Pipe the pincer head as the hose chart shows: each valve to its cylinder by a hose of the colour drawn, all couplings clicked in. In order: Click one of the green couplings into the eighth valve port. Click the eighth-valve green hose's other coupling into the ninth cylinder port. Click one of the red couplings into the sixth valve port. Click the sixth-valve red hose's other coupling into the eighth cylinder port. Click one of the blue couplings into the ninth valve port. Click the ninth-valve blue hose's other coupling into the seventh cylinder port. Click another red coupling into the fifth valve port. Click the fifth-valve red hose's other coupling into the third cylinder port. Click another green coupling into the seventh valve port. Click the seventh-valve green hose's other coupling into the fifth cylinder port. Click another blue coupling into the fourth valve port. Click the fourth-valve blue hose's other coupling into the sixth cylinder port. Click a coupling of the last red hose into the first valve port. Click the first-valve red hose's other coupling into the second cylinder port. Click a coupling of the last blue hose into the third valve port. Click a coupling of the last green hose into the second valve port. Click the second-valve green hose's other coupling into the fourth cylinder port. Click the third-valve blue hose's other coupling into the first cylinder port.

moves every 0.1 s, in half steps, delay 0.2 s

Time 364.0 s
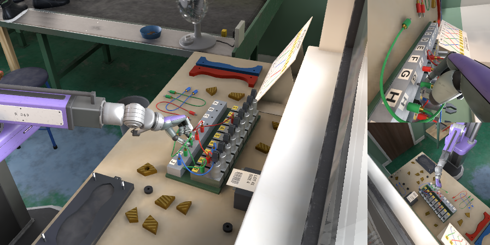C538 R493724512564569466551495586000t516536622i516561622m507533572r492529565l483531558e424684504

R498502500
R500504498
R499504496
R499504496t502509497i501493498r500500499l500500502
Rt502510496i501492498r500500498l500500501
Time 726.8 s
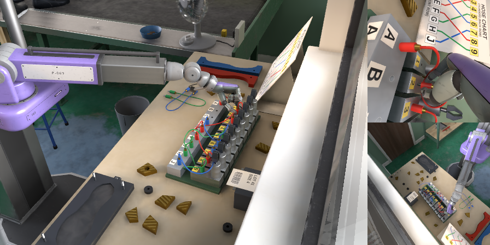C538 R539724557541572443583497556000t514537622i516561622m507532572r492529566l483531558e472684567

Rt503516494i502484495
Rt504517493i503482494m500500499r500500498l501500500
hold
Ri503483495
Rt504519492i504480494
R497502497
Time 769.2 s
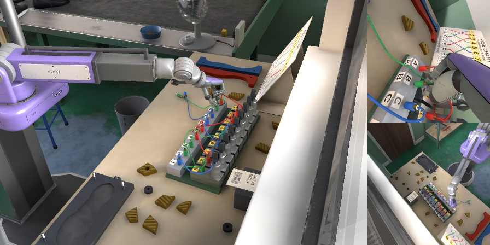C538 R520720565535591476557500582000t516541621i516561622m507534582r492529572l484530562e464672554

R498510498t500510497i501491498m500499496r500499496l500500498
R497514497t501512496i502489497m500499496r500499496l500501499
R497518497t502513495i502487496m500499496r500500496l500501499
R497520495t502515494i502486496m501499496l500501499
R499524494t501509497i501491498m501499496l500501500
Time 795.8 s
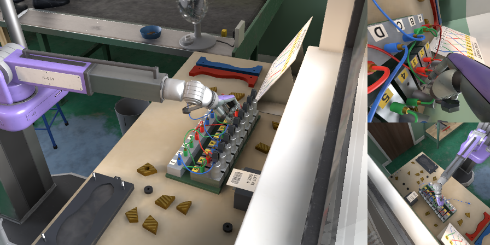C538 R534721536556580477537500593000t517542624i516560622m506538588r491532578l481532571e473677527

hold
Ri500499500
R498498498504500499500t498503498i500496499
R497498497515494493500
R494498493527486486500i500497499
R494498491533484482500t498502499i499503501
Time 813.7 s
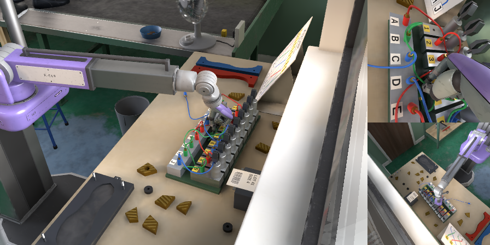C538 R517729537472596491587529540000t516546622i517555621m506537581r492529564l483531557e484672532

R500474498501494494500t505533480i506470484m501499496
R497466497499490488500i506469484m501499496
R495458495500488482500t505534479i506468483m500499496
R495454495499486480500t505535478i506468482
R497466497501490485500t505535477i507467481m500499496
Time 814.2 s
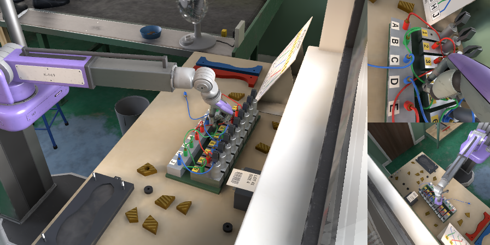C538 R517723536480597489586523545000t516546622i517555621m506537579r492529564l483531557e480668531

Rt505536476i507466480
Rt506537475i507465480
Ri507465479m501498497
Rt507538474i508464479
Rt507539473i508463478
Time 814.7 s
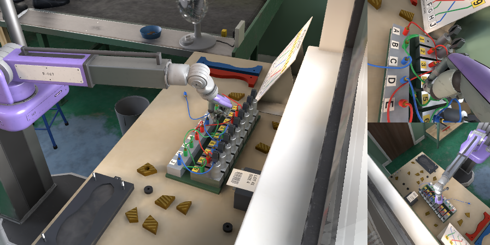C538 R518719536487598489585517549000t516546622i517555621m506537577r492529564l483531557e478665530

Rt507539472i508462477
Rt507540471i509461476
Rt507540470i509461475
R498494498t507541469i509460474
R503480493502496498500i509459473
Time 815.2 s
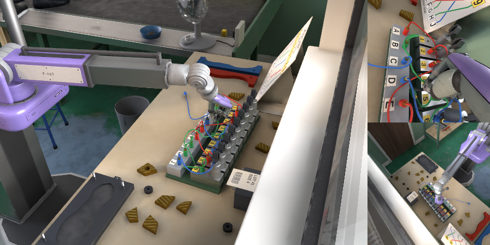C538 R518719536486598489585517549000t515547622i517555621m506536576r492529564l483531557e478665530

R506462488505494495500t508542467
R508446488506494492500t508543466i510458471
R508434488508496492500
R503424495509494494500t508544465i510457470
R500414500509494494500
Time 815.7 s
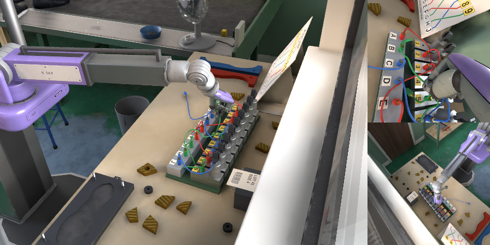C538 R520710534491599492584512553000t515547622i517555621m506536576r492529564l483531557e478658526

R494410508505496495500
R490412510503498497500
R487428515
R487442513
R490466509
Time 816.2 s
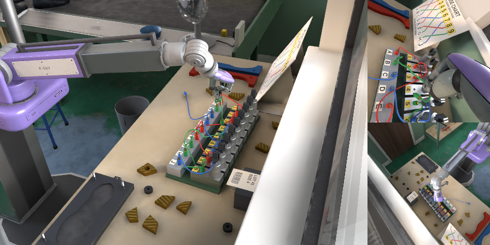C538 R519688536495600496583507556000t515547622i517555621m506536576r492529564l483531557e477642526

R493484504
hold
hold
R498498498
hold
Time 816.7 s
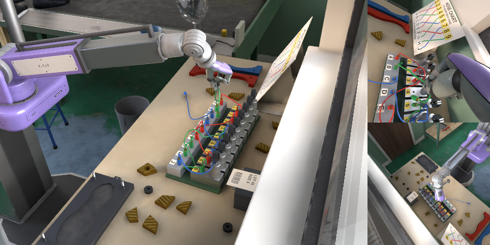C538 R518685537494600496583507556000t515547622i517555621m506536576r492529564l483531557e476638527

hold
hold
hold
hold
hold
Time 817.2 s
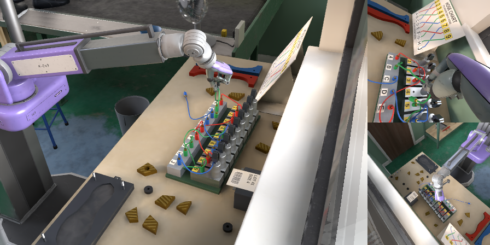C538 R518685537494600496583507556000t515547622i517555621m506536576r492529564l483531557e476638527

hold
hold
hold
hold
hold
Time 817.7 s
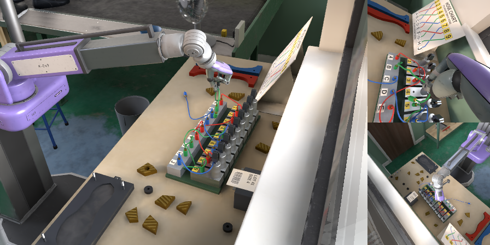C538 R518685537494600496583507556000t515547622i517555621m506536576r492529564l483531557e476638527

hold
hold
hold
hold
hold
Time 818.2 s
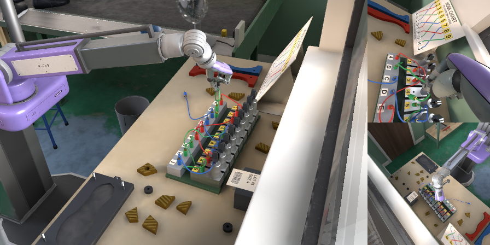C538 R518685537494600496583507556000t515547622i517555621m506536576r492529564l483531557e476638527

hold
hold
hold
hold
hold
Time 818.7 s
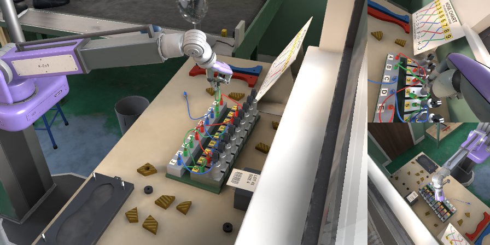C538 R518685537494600496583507556000t515547622i517555621m506536576r492529564l483531557e476638527

hold
hold
hold
hold
hold
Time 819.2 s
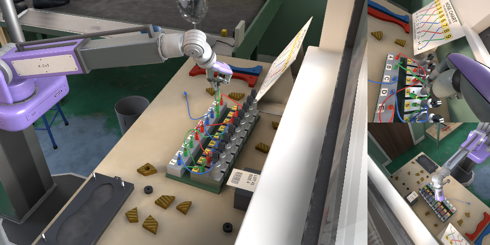C538 R518685537494600496583507556000t515547622i517555621m506536576r492529564l483531557e476638527

hold
hold
hold
hold
hold
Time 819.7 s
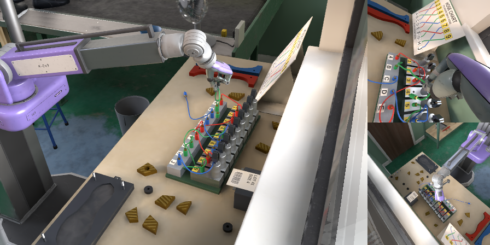C538 R518685537494600496583507556000t515547622i517555621m506536576r492529564l483531557e476638527

hold
hold
hold
R496488517500504500500
R490478537502512498500
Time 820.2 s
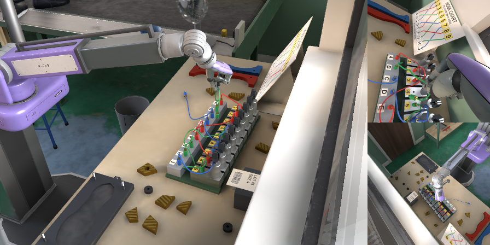C538 R518685537494600496583507556000t515547622i517555621m506536576r492529564l483531557e476638527

R472474558501522496500
R454478568503534495500
R436490570503544495500
R424502564501550494500
R419514560501552494500
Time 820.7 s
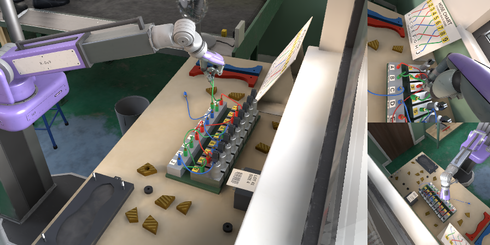C538 R508681553497600499595503531000t515547622i517555621m506536576r492529564l483531557e463636542

R420522553501552496500
R423532550502552498500
R427540549500554500500
R433548546500554500500
R438556541500554500500
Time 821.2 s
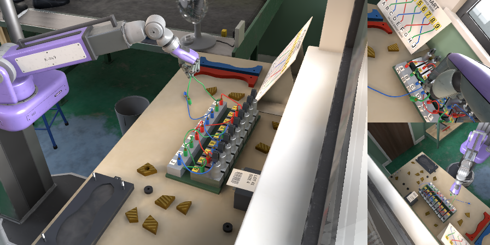C538 R491688565500600500600500490000t515547622i517555621m506537576r492529564l483531557e439643564

R446564533500552500500
R457568526498548500500
R469560517500540500500
R480546511500528502500
R489526505500516502500
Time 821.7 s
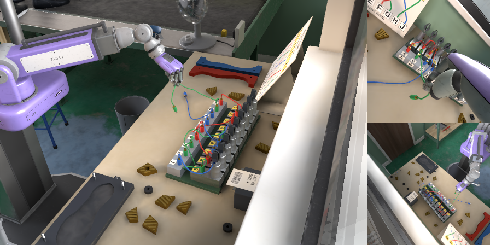C538 R479704573501600500587499450000t515547622i517555621m506537576r492529564l483531557e428657580

hold
hold
hold
hold
hold
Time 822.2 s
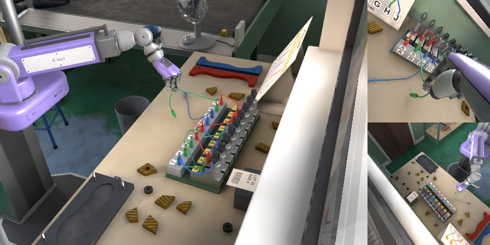C538 R478707574500600500583500444000t515547622i517555621m506537576r492529564l483531557e428659582

hold
hold
Ri510457470
hold
R499500496
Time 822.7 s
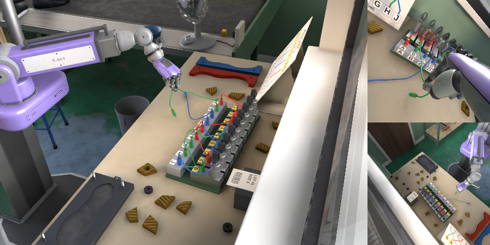C538 R478707574500600500583500444000t515547622i517555621m506537576r492529564l483531557e428659582

R499512488503502503500
R501524477506506509500
R504534464509508514500
R508538453512508516500
R509538449514508517500
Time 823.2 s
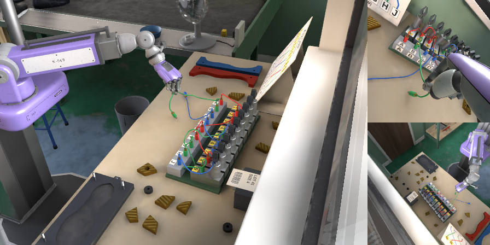C538 R478712570495600503581506441000t515547622i517555621m506537576r492529564l483531557e431662578

R511538448514508517500
R510538446514508517500
R510538446514508517500
R511540448514506517500
R511538450514506517500
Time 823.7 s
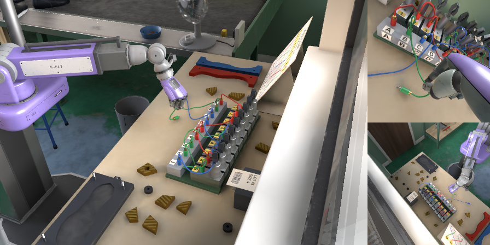C538 R481722558480597517574526438000t515547622i517555621m506537576r492529564l483531557e442667564

R509534457514504515500
R508528463511504512500
R503516477
hold
R498500498500500500500
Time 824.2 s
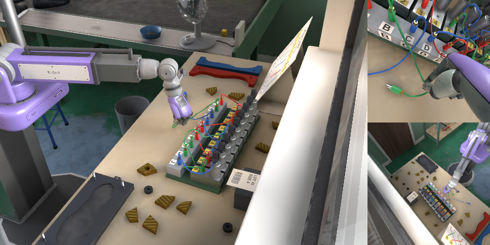C538 R483730548470591527568540439000t515547622i517555621m506537576r492529564l483531557e451672552

hold
hold
R497484505497484497500
R494472512495466495500
R493468516494454493500
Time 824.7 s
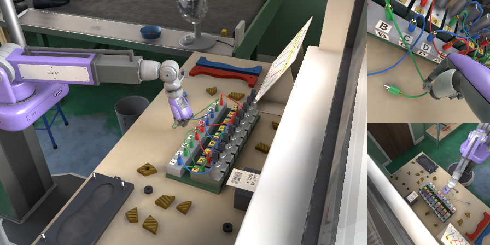C538 R483730549469592525570540441000t515547622i517555621m506537576r492529564l483531557e451672552

R493476514496452493500
R494484510499450494500
R497492505499450496500
R500504498502450498500
R500516492502452502500
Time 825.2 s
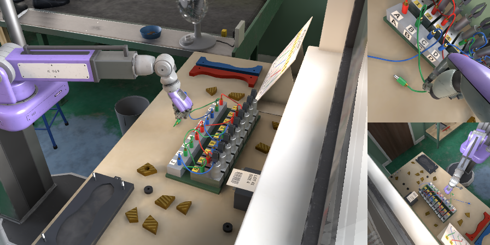C538 R482725551467594509590534474000t515547622i517555621m506537576r492529564l483531557e447668553

R500526484501460504500
R504530481501470506500
R503522485501484504500
hold
hold
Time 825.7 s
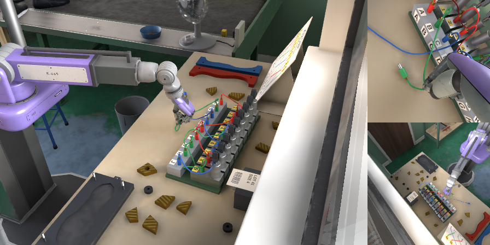C538 R483731548463593499593537503000t515547622i517555621m506537576r492529564l483531557e451673547

hold
R502494481500508484500
R506492464500514465500
R506492454498518455500
R505496458496520458500
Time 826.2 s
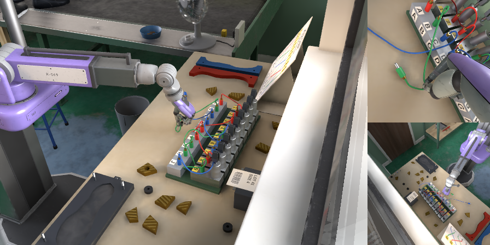C538 R484730545473596500596527499000t515547622i517555621m506537576r492529564l483531557e446673545

R502498473497514470500
R499498488
hold
hold
hold
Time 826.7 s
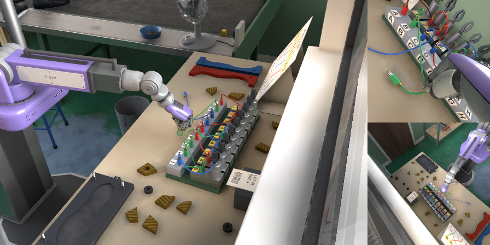C538 R486730539493600500599507490000t515547622i517555621m506537576r492529564l483531557e437676543

R498504498t508539470i509461475m500499499r499500500l500500502
R498510498t503519487i504478490m500499503r499501505
R498512498t501492498i500502500m500499509r499501506l500500508
R498508498t500482500i498512502m500500507r499502511l499501512
R498498498t499481500i497515502
R498486500i498513502m500501504r500502506
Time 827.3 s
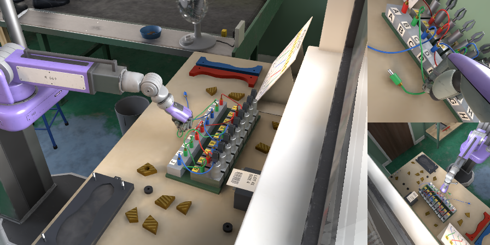C538 R486732539493600500599507490000t516542621i517555621m506535581r492529570l483531561e436678543

R492462502499500496500t500495501i500504501m500500502
R480442503498500490500t500500501i500499500l501501502
R454428506499500488500m500500501
R440426508501502485500
R470432493509504484500t500501500
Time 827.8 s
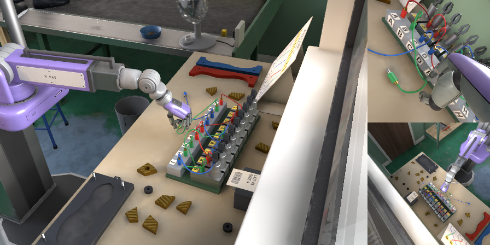C538 R482722540498600499599502490010t515527622i515567623m506536586r491532578l482532570e430671544

R511442475520508481500l500500501
R527464465535510482500
R518482463547512481500
R507494466553514482500
R501496469554516484500
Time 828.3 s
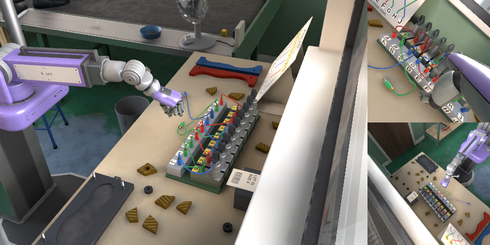C538 R482711536512598516598491483009t515528622i515567623m506536586r491532578l482532570e423666534

R496502474554518484500
R494510483552516486500
R485528506545512490500
R478548530536506496500
R470564548523500503500
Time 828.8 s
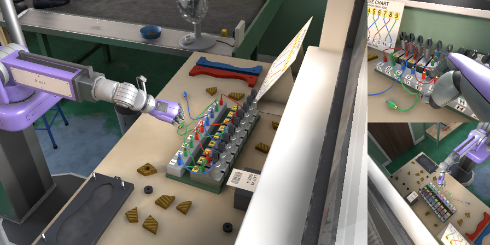C538 R482712532530577557593490464009t515528622i515567623m506536586r491532578l482532570e418677522

R472568549512496508500
R490564537504494509500
R509554521504494507500
R512532508
hold
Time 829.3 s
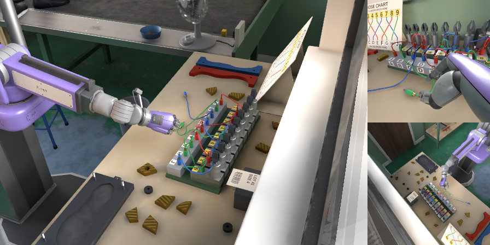C538 R478726542526571566594498465009t515528622i515567623m506536586r491532578l482532570e416690526

R500498500498500502500
hold
hold
hold
R506514534498516492500
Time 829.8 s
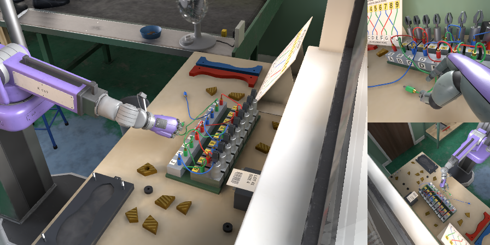C538 R479729543524571566594500466009t515528622i515567623m506536586r491532578l482532570e418691526

R515528564494528485500
R515534566495524487500
R514532544t500502500
R509528523t500504500i500497500
R505524513
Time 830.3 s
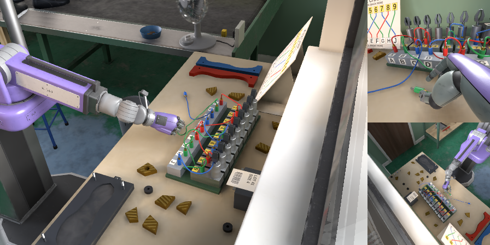C538 R483735553537571560588493454009t515528622i515567623m506536586r491532578l482532570e415698540

R501520506t500501499i500501500
R500520500t501506498i501496499m500500499r500499498l500500499
Rt499510497i502491498m500498496r500499496l501499497
R500510500t497512497i502487498l502499496
Rm500498496r500499496l502500496
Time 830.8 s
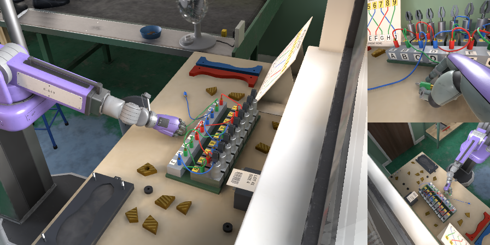C538 R484740555538570561588493453001t520534621i516565622m506536586r491531578l482532570e416701541

Rm500498496r500499496l502500496
Rm500499496r500499496l501499496
Rt497508498i501488497m500499496r500499496l501499496
Ri501487497m500499496r500499496l501499496
Rm500499496r500499496
Rt497509497m501499496r500499496l500500498
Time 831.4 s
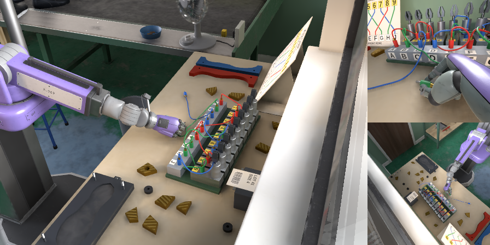C538 R484740555538570560588492453000t520539620i517563622m506533577r492529570l484530560e416701541

Rm501499496r500499496l500501498
hold
Rm500500497r500500496l500501499
hold
R500506502
R500502502m500501498r500500497
R500498502
R500492502
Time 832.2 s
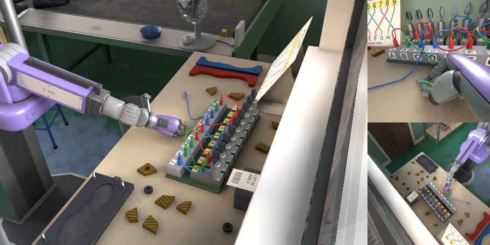C538 R484740555538570560588493453000t520539620i516562622m507532570r492529565l483531557e416701541

R500478502
R500460500t498510497i501489497l501500500
R502440502t499507498i501493498
R507430505t499506499i501495499m500500503r500501500l501500502
R505450505t500507498i501494499m500500504r499501501l500500504
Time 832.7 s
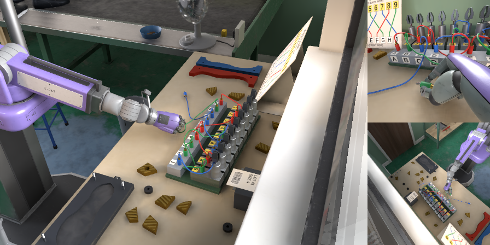C538 R484733556537571560588493453000t516537622i516561622m507533570r492528564l483531556e416695542

R502478502t500509497i501492498
Rt500510497i501490498m499500500r499500499l500500501
Rt500506498i501494499r500500498l501500501
Rm500500501r500500499l501500502
R505476503494496499500t501508497i501492498
